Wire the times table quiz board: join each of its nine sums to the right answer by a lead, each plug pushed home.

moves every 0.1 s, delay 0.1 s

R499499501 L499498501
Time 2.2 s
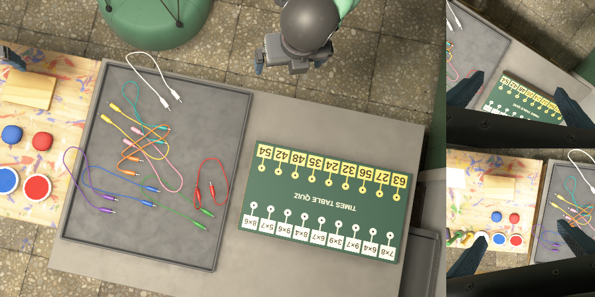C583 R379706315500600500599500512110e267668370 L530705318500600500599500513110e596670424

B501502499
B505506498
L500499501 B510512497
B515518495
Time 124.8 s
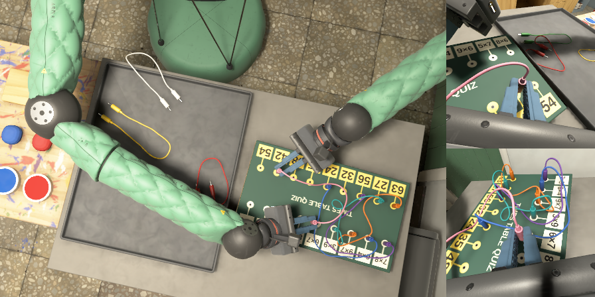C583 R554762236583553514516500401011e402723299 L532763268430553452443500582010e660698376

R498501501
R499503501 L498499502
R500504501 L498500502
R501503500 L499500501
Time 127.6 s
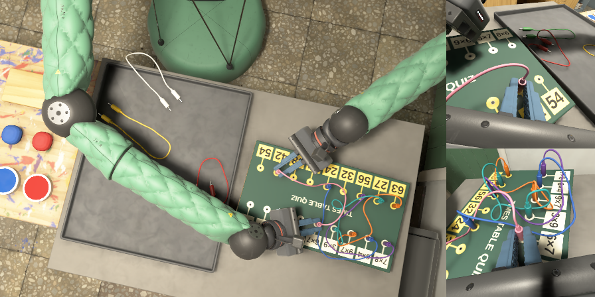C583 R558769235585551514517499401011e409730300 L532769268430552451443501582011e660700375

R499500500 L498500502500500500500
R499499501499500500515 L498499501500500500515
hold
hold
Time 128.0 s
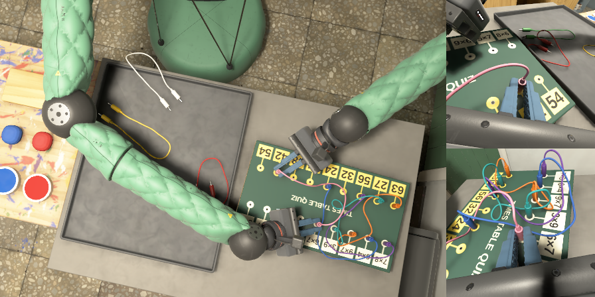C583 R558769235585551515517499402011e408730300 L532769268429551451443501582011e660701375

R499498500 L498498502
hold
hold
hold
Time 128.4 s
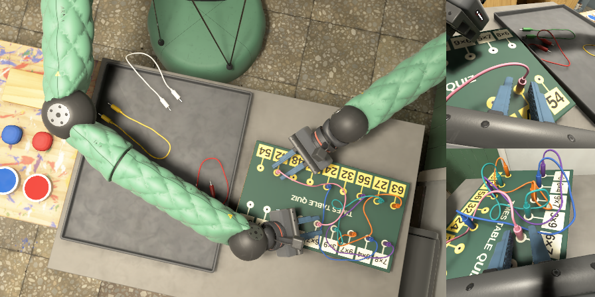C583 R558769234585551514517499401026e408730300 L532769268430552451443501582026e660701375

R499498502
R498498502
R496497501 L500497503
R492494500501500500500 L504494505
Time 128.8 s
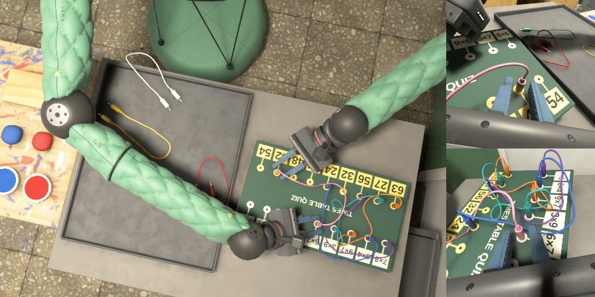C583 R558769235585551514517499401026e408730300 L532769268430552451443501582026e660700376

R484488499 L511488511
R476482497 L517482515
R475474497 L517474515
R482466499e492484498 L511468511e506493516
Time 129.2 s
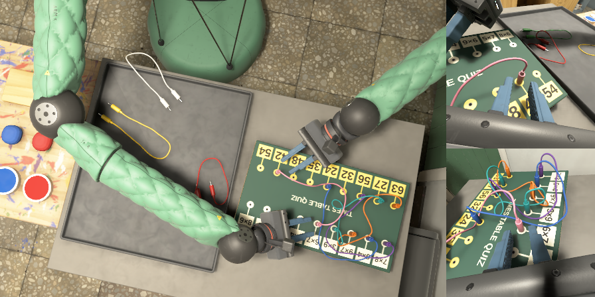C583 R551764233585551515517500401026e403728300 L538763272430552451443501582026e663699383

R489456499 L505458506501500500500e505490510
R493448500499502502500 L501448502502499499500e501488504
R485445499499506506500 L498445501503496496500
R471448498499511511500 L496449502506493492500
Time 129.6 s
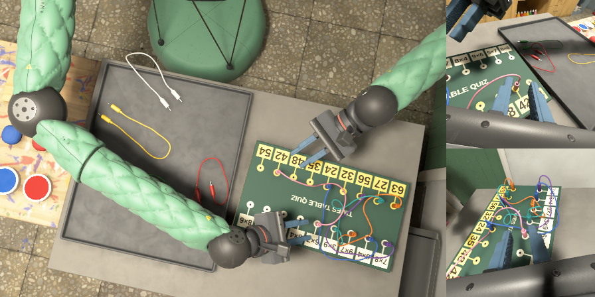C583 R547746233584553512515500401026e396716299 L541745274431553451442500582026e666695390

R454461496500517516500 L496462501509489488500
R440474494501522521500 L496476499512486486500e487476471
R433489493502524524500e477421512 L498490498514484485500e484476466
R433497494504524524500e489430513 L499496498515483485500
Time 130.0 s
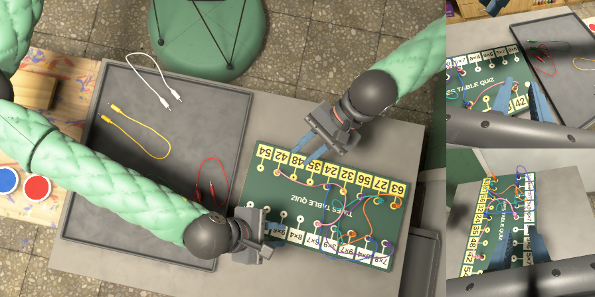C583 R527732230569572492489500401026e382686301 L540732274449570450429500571026e664687385

R433500497507524524500e495438514 L499499498516483486500
R432501502509524524500e499448514 L499501498517483487500
R433500508511525523500e502457513 L498501499518484488500
R436501514513524522500e505467510 L497500502518484489500
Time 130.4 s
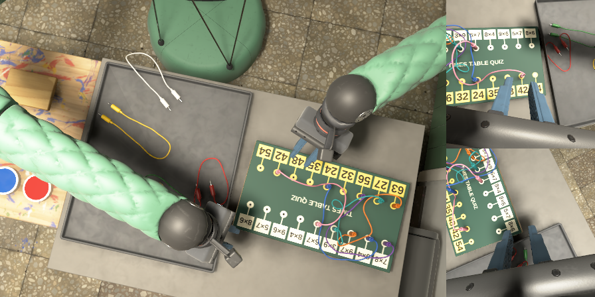C583 R499733229537591482455500411026e375658308 L540732273476588460414500552026e656677371

R438501519515524520500e505475508 L491501510519484490500
R439501524517524519500e503482506 L483501517520484491500
R438502530519524518500e500487506 L469502520521484493500
R439503535520524516500 L456501516521483494500
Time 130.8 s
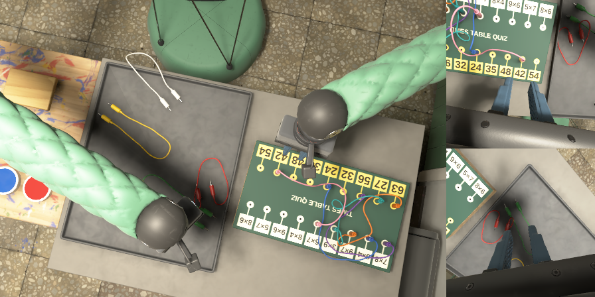C583 R473733237506600495427501432026e373644314 L535733277494598483405500531026e646669356

R441504538521524514500 L445502504521484495500e441486441
R445507537522524512500 L439502490521484496500e434491439
R455516532524524510500e488526493 L435505475521484498500e426502438
R466527524524523508500e489544485 L435512463521484499500e423515440
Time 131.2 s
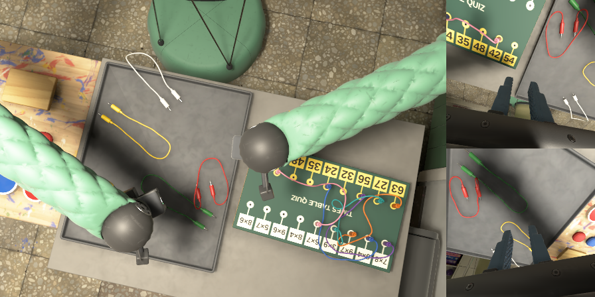C583 R449736251490596525407500462026e366640319 L512734276501599513400500507026e624662334

R480540514520519505500 L442526456520484501500e428530447
R492545506515514503500 L454539458519484502500e435541455
R499540505510508502500 L474550473518486503500e455549468
R501527504 L491553489514488503500
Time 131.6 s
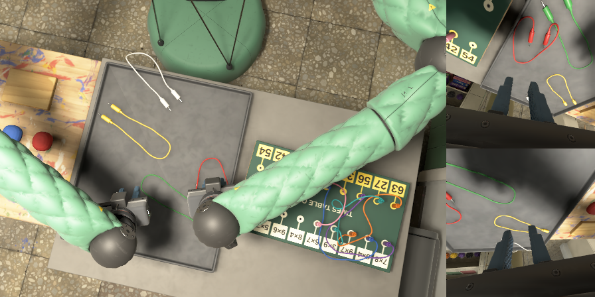C583 R441753255494586551401500487026e363655314 L490747258494591541401501484026e596670313

R501513503501501500500 L501550499509492503500
L502541501504496502500
R500500501 L501526501
L500514500
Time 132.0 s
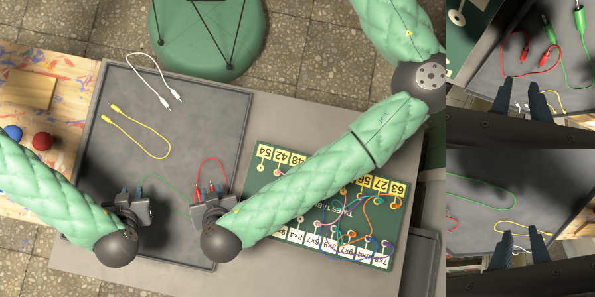C583 R441758256494585553401500488026e363660312 L489766257487585551403500475026e591686308

L500505500
hold
R501498501
hold
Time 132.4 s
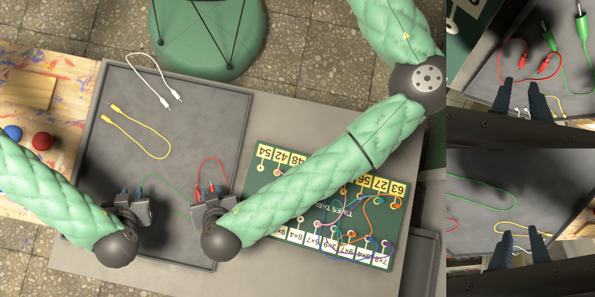C583 R441759256494585553401501488026e364660312 L489769256487585551403500475026e591688308

hold
hold
L501499501
R501499501 L502499501
L502499501
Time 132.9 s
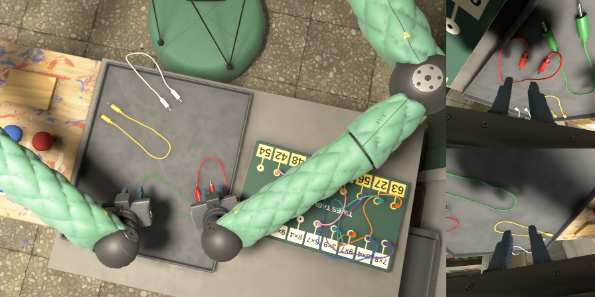C583 R441758255494585553401501488026e364660312 L489769256487585551403500475026e591688308

hold
hold
L501501501501501500500
L501504501501503500500
L500512501
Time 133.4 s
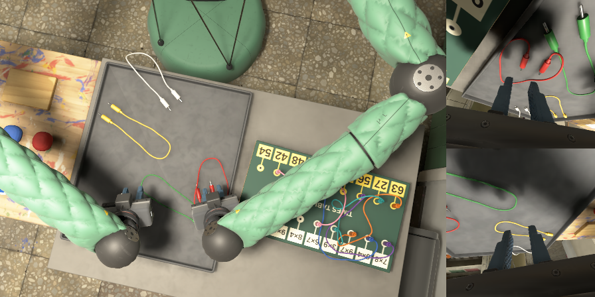C583 R442759256494585553401501488026e364660312 L490769256487585551403500475026e591688308

L500519501
L500523502
L500522502
L500515501
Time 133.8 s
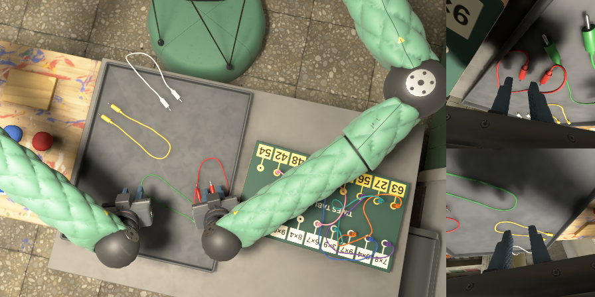C583 R441759255494585553401501488026e364660312 L490777256488585552403500477026e589692307

L501507501
L500502501
L500500501
L500499501500500500475
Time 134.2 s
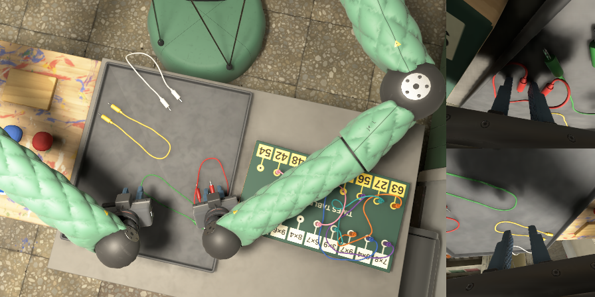C583 R442759256494585553401501488026e364660312 L490781257488585552403500477026e589695307

hold
hold
hold
hold
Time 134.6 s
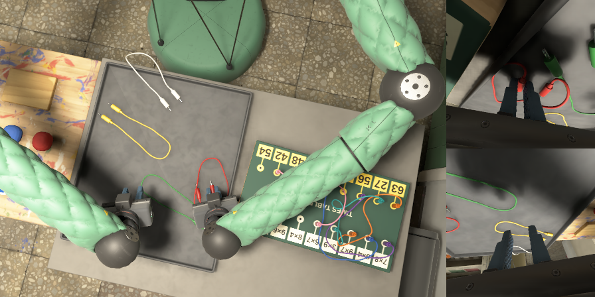C583 R441759255494585553401501488026e364660312 L490781257488585552403500477011e589695307

hold
L500495501
R500499501499500501500e507507495 L500489501e493498497
L500477501499500500500
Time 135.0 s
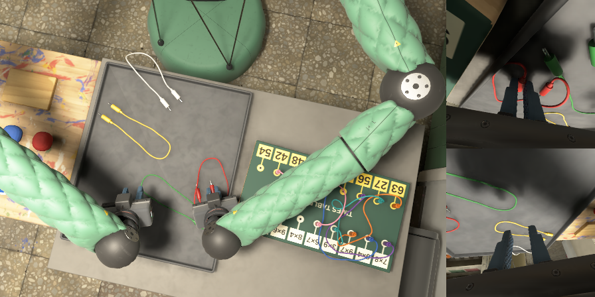C583 R441759255494585553401500488026e364660312 L490781257488585552403500477010e589695307

R500498502 L501468501497501500500
L501469503493503499500
L501476505487506497500
L502484506479509496500
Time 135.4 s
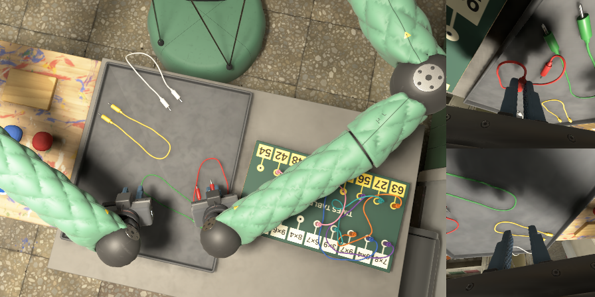C583 R441759256493585552401500488026e364660312 L490770257490588546402500480010e591688308

L503491507473510496500
R501498501 L504495508470511498500
R504498501 L503495509468512499500e514476511
R514499500 L504495509468512500500
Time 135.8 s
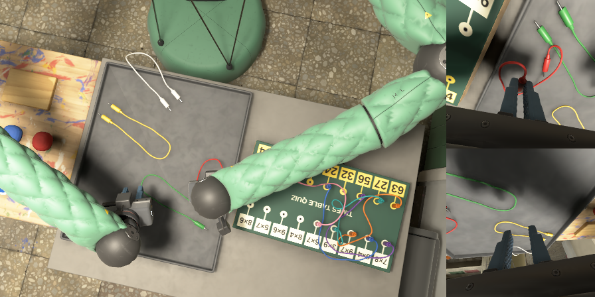C583 R442758256494585552401500488026e364660312 L491767260499600509400500495010e597675312

R526499500 L503495510469512501500
R542499499 L505497510469512503500
R555499498e546511481 L504497510468512504500
R562499498e553512480 L505497510471511505500
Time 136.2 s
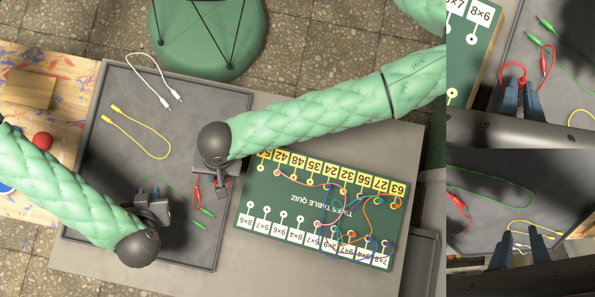C583 R454758255493585552401500488026e371661309 L493765263496593465401500513010e606667319

R559499499e551514482 L504497509475510505500
R548502499e543516486 L502497507483507504500
R535506499500501499500e535517488 L499497505490504502500
R518516500 L498498502496502501500
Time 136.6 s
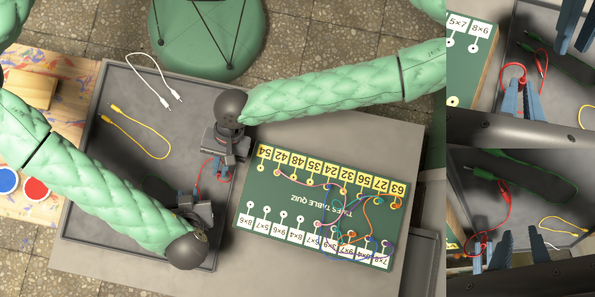C583 R477759254493585552401499488026e389663303 L494765267484578439403500525010e615672324

R507523501
R501521501
R500513500
R499505501
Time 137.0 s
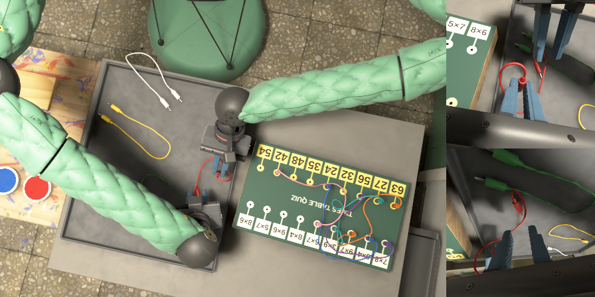C583 R481768254494585553401500489026e394668301 L494765266483577438403500526010e617673325

hold
hold
hold
hold
hold
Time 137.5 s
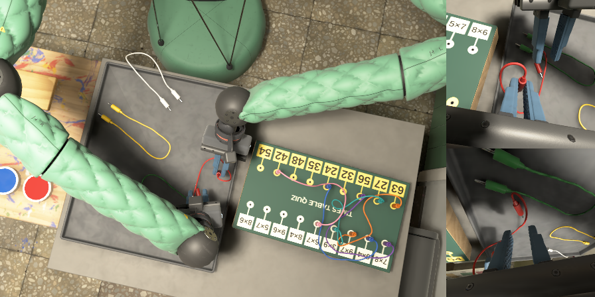C583 R481769254494585552401500489026e394669300 L494765267483577438403500526010e617673325

L498499501
R498498501
hold
hold
hold
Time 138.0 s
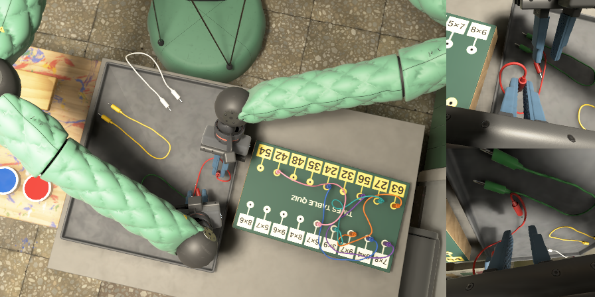C583 R480769254494585552401500489026e394669301 L494765267483577438403500526010e617673325

R499499501500497500505
R498499501500494500500
R498501501500491500500
R497505501500491500500
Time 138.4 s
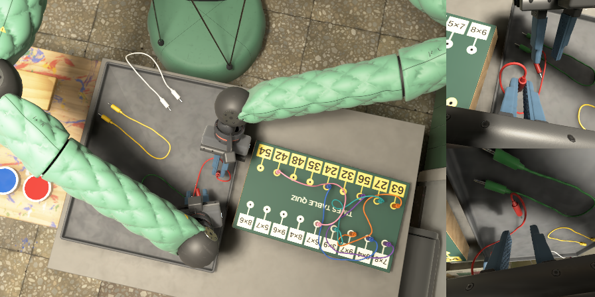C583 R480769254492585552401500485031e395669300 L494765267483577438403500526010e617673325

R497513502500494500500
R498519502
R499524501
R500523501
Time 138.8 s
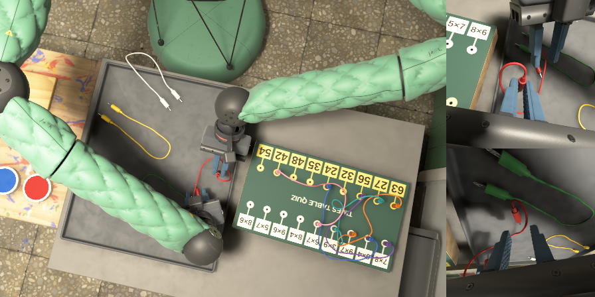C583 R480774254487585552403500476031e397673299 L494765267483577438403500526010e616673325

R500515501
R501507502
R500502501
hold
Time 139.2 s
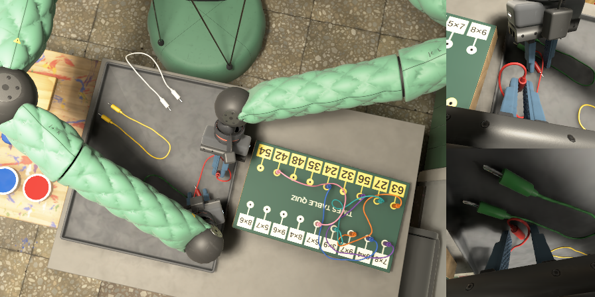C583 R480781254487585552403500476031e398677299 L494765266483577438403500526010e617673325

R499500501499500500469
hold
R499500501500500500500
hold
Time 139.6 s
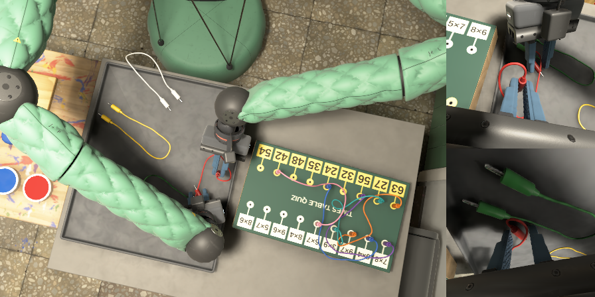C583 R480781254487585551403500476017e398677299 L494765267483577438403500526010e617673325

hold
hold
hold
R499495501 L499495501
